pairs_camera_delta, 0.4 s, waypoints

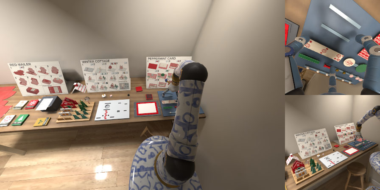R 250 8 876, -1 66 75, 100 -6 6, 117, tips 0 -66 147, 58 33 147, -57 33 147. Base. Head -5 49. Camera 727, 0 -65 -76

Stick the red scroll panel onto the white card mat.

position x=+122 y=-39 z=+42 rotation rx=+0.3 ry=+0.2 rz=-0.1 grip=+1 thumb thumb_x=+0 thumb_y=+1 thumb_z=+0 index index_x=+0 index_y=+0 index_z=+0 middle middle_x=+1 middle_y=+0 middle_z=+0
